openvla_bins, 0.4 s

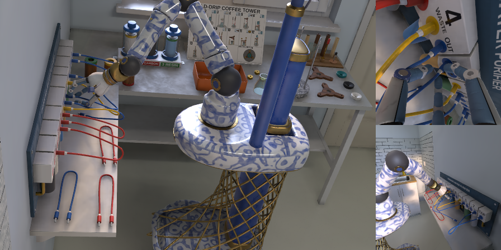R -417 -107 1840, -84 41 34, -33 -91 26, 26, tips 0 -22 146, 19 10 147, -17 10 147. Base. Camera 1253, 14 -79 -59

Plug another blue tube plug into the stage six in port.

134 122 125 127 137 122 39 128 130 128 127 127 128 128 128 128 128 128 128
